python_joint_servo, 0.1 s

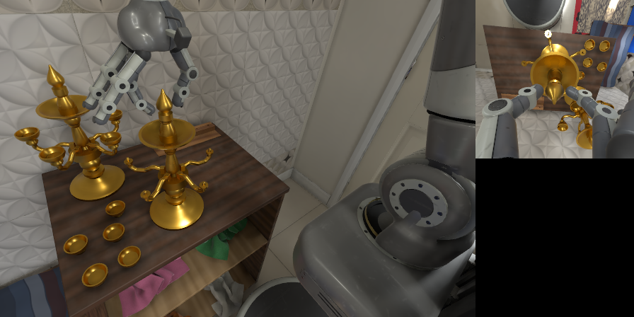R joints 6 14 41 98 -34 85 -80, 493 243 348, 0 0 -100, -5 100 0, 39, tips 0 -32 176, 30 124 157, 0 30 179, -30 125 157. Torso joints 735. Base. Camera 57 399 571, 59 -50 -63, -59 -80 8
arm.servo_j([0.097, 0.238, 0.714, 1.710, -0.599, 1.487, -1.398])
arm.gripper.move(0.039)
arm.move_thumb(0.000, -0.032, 0.176)
arm.move_index(0.030, 0.124, 0.157)
arm.move_middle(0.000, 0.030, 0.179)
arm.move_ring(-0.030, 0.125, 0.157)
torso.move(0.735)
base.move(0.000, 0.000, 0.000)

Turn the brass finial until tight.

arm.servo_j([0.142, 0.246, 0.766, 1.712, -0.612, 1.487, -1.814])
arm.gripper.move(0.040)
arm.move_thumb(0.000, -0.032, 0.175)
arm.move_middle(0.000, 0.031, 0.179)
